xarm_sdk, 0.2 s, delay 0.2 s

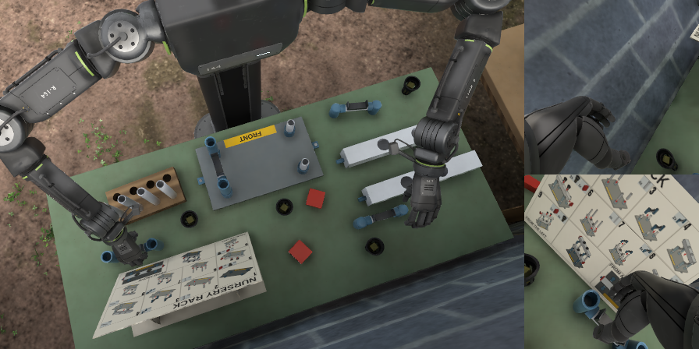R 403 -413 108, -20 1 -98, 98 9 -20, 48, tips 13 9 105, 18 70 106, 3 70 105, -11 70 102, -23 72 91. L 553 278 324, 24 -9 -97, -91 33 -26, 48, tips 13 -9 104, 18 -69 105, 3 -69 105, -10 -70 103, -23 -72 91. Base. Camera 578 -92 1215, -23 7 -97, 30 95 0
right.set_servo_cartesian([403.3, -412.8, 108.5, -168.6, -1.4, 95.1])
right.set_gripper_position(511)
right.move_thumb(12.6, 8.6, 104.9)
right.move_index(17.6, 69.7, 105.5)
right.move_middle(2.9, 69.6, 105.4)
right.move_ring(-10.7, 70.1, 102.0)
right.move_little(-23.4, 71.7, 91.3)
left.set_servo_cartesian([553.1, 278.0, 324.4, -165.2, -0.1, -110.1])
left.set_gripper_position(506)
left.move_thumb(13.0, -8.9, 104.4)
left.move_index(17.8, -69.5, 105.0)
left.move_middle(3.4, -69.5, 105.3)
left.move_ring(-10.4, -70.1, 102.5)
left.move_little(-22.9, -71.8, 91.4)
base.move(0.0, 0.0, 0.0)

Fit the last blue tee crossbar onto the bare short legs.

right.set_servo_cartesian([403.4, -449.8, 77.7, -168.0, -0.3, 88.8])
right.move_thumb(12.7, 8.7, 104.9)
right.move_ring(-10.7, 70.2, 102.0)
right.move_little(-23.3, 71.8, 91.3)
left.set_servo_cartesian([553.4, 278.1, 324.2, -165.2, -0.2, -110.1])
left.set_gripper_position(504)
left.move_thumb(13.0, -8.9, 104.5)
left.move_index(17.7, -69.6, 105.0)
left.move_middle(3.5, -68.8, 105.3)
left.move_ring(-10.4, -70.2, 102.5)
left.move_little(-23.4, -71.6, 91.5)
base.move(0.2, 0.0, 0.0)
